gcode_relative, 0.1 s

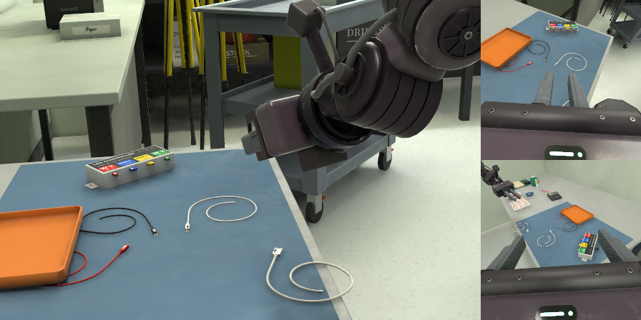R 463 -179 297, 37 89 -26, 92 -40 -4, 110. L 425 383 181, 46 -77 -44, -85 -53 3, 21. Camera 428 1053 400, 3 -94 -34, -100 -2 -4

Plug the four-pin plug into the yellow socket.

T2 G91 G1 X-0.4 Y-7.7 Z-10.4 A3.2 B1.0 C-1.9 S21.2
